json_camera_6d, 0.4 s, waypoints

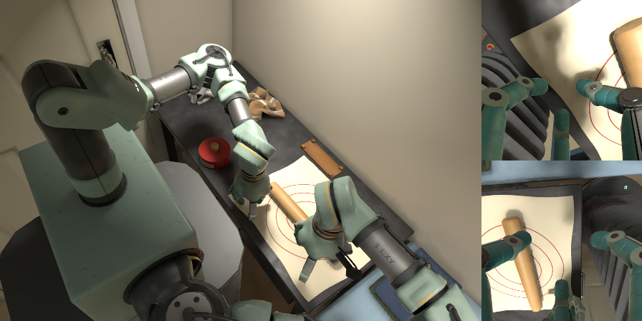R 159 214 784, -2 61 79, -100 -1 -2, 73, tips 0 -46 147, 38 22 147, -38 22 147. L 27 121 976, -1 60 80, 83 -44 35, 37, tips 0 27 146, 23 -13 147, -23 -13 146. Base. Camera 1732, 2 -60 -80
{"right": {"position": [0.159, 0.214, 0.784], "rotation": [0.002, 0.795, -0.607, -1.000, -0.010, -0.017], "gripper": 0.073, "thumb": [0.000, -0.046, 0.147], "index": [0.038, 0.022, 0.147], "middle": [-0.038, 0.022, 0.147]}, "left": {"position": [0.027, 0.121, 0.976], "rotation": [-0.555, -0.667, 0.497, 0.831, -0.435, 0.346], "gripper": 0.037, "thumb": [0.000, 0.027, 0.146], "index": [0.023, -0.013, 0.147], "middle": [-0.023, -0.013, 0.146]}, "base": [0.000, 0.000, 0.000]}

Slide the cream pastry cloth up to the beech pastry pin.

{"right": {"position": [0.147, 0.229, 0.810], "rotation": [0.233, 0.778, -0.584, -0.972, 0.177, -0.152], "gripper": 0.059, "thumb": [0.000, -0.039, 0.147], "index": [0.031, 0.018, 0.146], "middle": [-0.032, 0.018, 0.146]}, "left": {"position": [0.027, 0.121, 0.976], "rotation": [-0.556, -0.667, 0.496, 0.831, -0.435, 0.346], "gripper": 0.038, "thumb": [0.000, 0.027, 0.146], "index": [0.023, -0.013, 0.146], "middle": [-0.024, -0.013, 0.146]}, "base": [0.000, 0.000, 0.000]}
